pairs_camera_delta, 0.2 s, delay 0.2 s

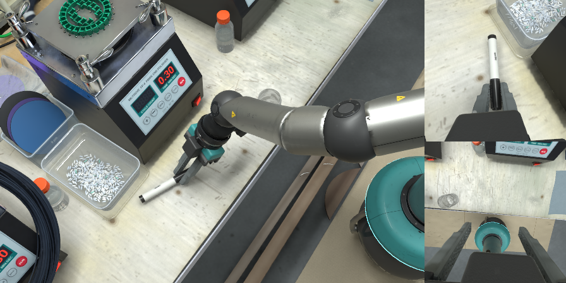R 216 -347 851, 8 46 88, 59 -73 33, 80. L -67 74 990, -43 59 68, -53 -78 34, 17. Camera 921, -8 -46 -88

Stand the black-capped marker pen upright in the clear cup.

R: position x=+0 y=+0 z=+0 | L: position x=+2 y=-8 z=-10 rotation rx=+1.0 ry=+0.6 rz=-1.0 grip=-17
